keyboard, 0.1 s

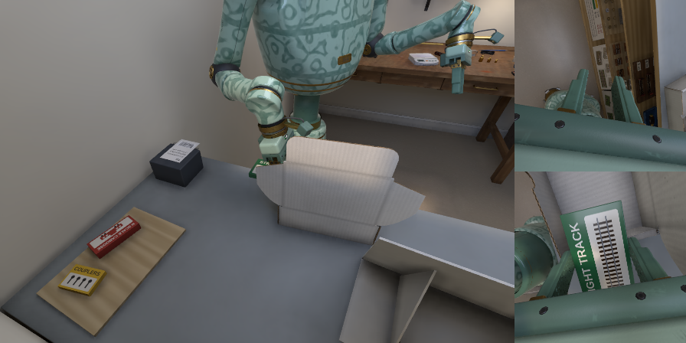R 61 444 528, 25 96 -11, -38 0 -93, 69. L 609 348 789, 4 85 -52, -71 -34 -62, 32. Base. Camera 559, -2 64 77, 100 4 0

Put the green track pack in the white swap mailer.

R> d22 s7 q1 x4
